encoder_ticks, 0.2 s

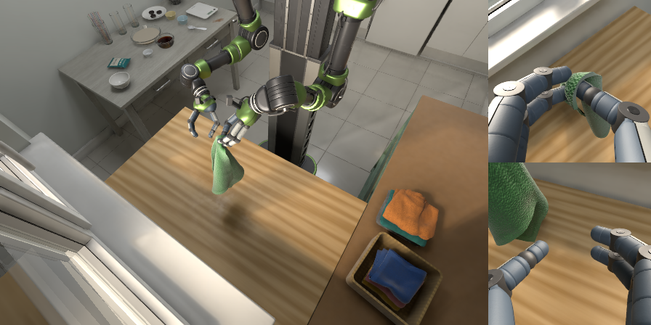R joints 14 -25 119 65 -88 25, 428 -126 1057, 76 39 -53, 47 -88 2, 44, tips 0 -31 146, 12 30 147, -12 30 147. L joints -8 -4 135 47 -103 56, 492 51 1211, 72 -34 -61, -60 -75 -29, 0, tips 0 8 143, 12 -7 145, -12 -6 145. Torso joints 807. Base. Camera 820 407 1833, -40 -35 -85, -57 82 -7
2211,1761,3399,2789,1043,2335,44,0,-31,146,12,30,147,-12,30,147,1957,2002,3583,2581,879,2689,0,0,8,143,12,-7,145,-12,-6,145,807,0,0,2048

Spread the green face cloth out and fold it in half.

2215,1782,3373,2782,1008,2305,46,0,-31,146,12,30,147,-12,30,147,1955,2007,3575,2559,846,2617,0,0,-8,135,12,7,139,-12,6,139,807,0,0,2048
